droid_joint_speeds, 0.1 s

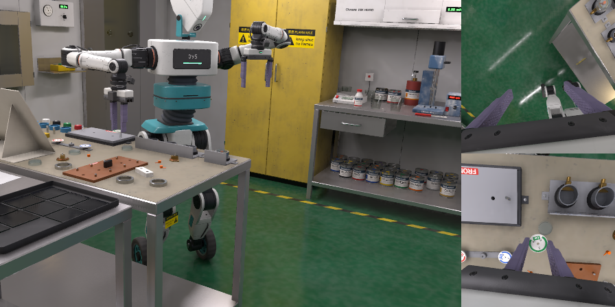R joints 92 92 -96 119 -92 87 -87, 336 -430 93, 0 -1 -100, 91 42 0, 44. L joints 125 51 -101 113 -64 97 -119, 382 219 272, 0 0 -100, 0 -100 0, 128. Torso joints 364. Base. Camera 2217 -1032 512, -82 51 -25, 51 86 5

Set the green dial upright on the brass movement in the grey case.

[-0.08, -0.77, 0.07, -0.16, 0.02, -0.01, 0.87, 0.70, 0.00, 0.00, 0.00, 0.00, 0.00, 0.00, 0.00, 0.00, 0.000, 0.000, 0.000, 0.00]
